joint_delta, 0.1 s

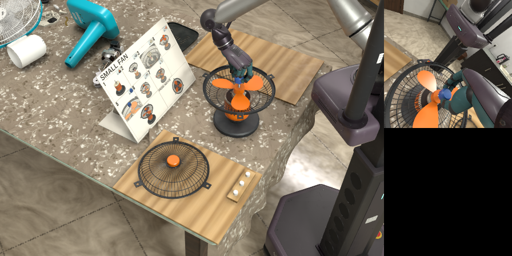R joints -30 56 33 77 -15 89 -155, 337 336 232, 0 1 -100, -78 -63 0, 23, tips 15 26 124, 23 63 126, 6 64 125, -10 43 56, -22 42 51. Torso joints 789. Base. Camera -839 946 1391, 64 -23 -74, -35 -94 -1

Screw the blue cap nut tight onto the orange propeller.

R500500500503500497502485t503522494i498486495m500492497r500500500l500500500
